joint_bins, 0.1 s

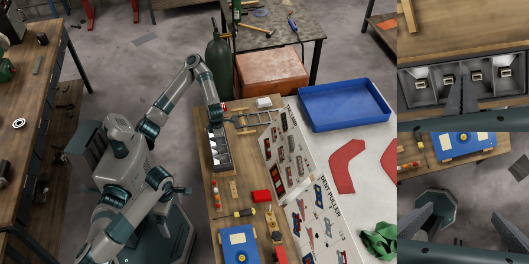R joints 148 48 -101 100 -45 115 -122, 417 -299 346, 0 0 -100, 0 -100 0, 128. L joints 137 58 -124 130 112 -81 86, 434 303 52, 0 0 -100, 38 -93 0, 2. Torso joints 527. Base. Camera 805 -856 1541, -25 62 -75, 96 26 -11

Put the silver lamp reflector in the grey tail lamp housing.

128 128 128 128 128 128 128 255 128 128 128 128 128 128 128 40 128 128 128 128
